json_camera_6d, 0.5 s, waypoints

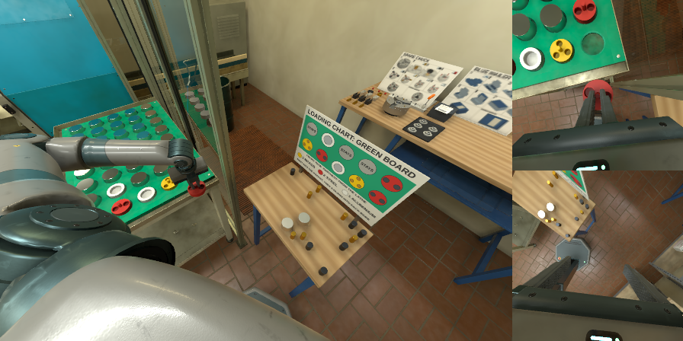R 444 160 229, 0 64 77, 91 33 -27, 128. L -264 63 772, -13 45 88, 86 -40 33, 13. Base. Head 25 50. Camera 763, 0 -64 -77
{"right": {"position": [0.444, 0.160, 0.229], "rotation": [0.423, -0.695, 0.581, 0.906, 0.326, -0.270], "gripper": 0.128}, "left": {"position": [-0.264, 0.063, 0.772], "rotation": [-0.499, -0.800, 0.334, 0.857, -0.396, 0.331], "gripper": 0.013}, "base": [0.000, 0.000, 0.000], "head": [0.437, 0.871]}

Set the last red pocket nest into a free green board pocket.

{"right": {"position": [0.444, 0.160, 0.229], "rotation": [0.423, -0.695, 0.581, 0.906, 0.326, -0.270], "gripper": 0.128}, "left": {"position": [-0.347, -0.035, 0.876], "rotation": [-0.749, -0.635, 0.189, 0.631, -0.596, 0.497], "gripper": 0.000}, "base": [0.000, 0.000, 0.000], "head": [0.437, 0.872]}
